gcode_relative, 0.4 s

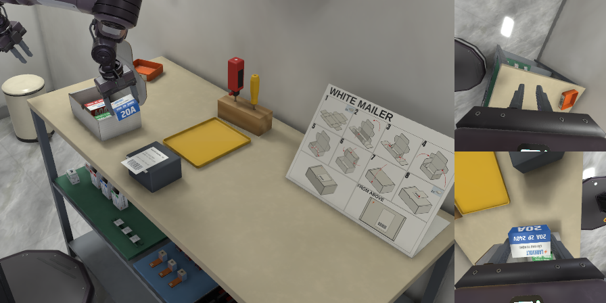R 366 -295 141, 23 0 -97, -87 45 -21, 76. L 439 220 158, 39 -12 -91, 92 1 39, 24. Base. Camera -609 -1214 886, 71 40 -58, 49 -87 1

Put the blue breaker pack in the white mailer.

T1 G91 G1 X34.9 Y82.9 Z-21.2 A0.4 B6.2 C4.0 S72.2
T2 G91 G1 X1.2 Y0.7 Z-0.7
